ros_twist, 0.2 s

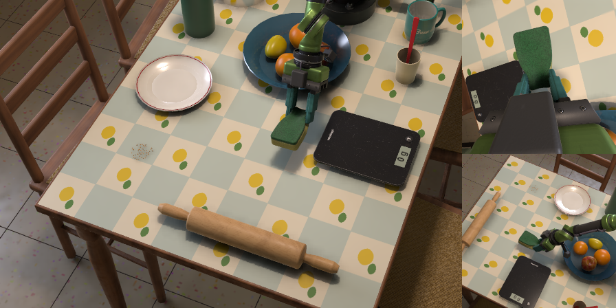R 486 46 829, 51 7 -86, -9 -99 -13, 40. Camera 1575 419 2180, -54 -28 -79, -40 91 -5

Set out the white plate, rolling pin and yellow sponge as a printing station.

twist: {linear: {x: 0.238, y: 0.016, z: 0.040}, angular: {x: 0.95, y: -0.32, z: -0.63}}
gripper: {position: 0.038}
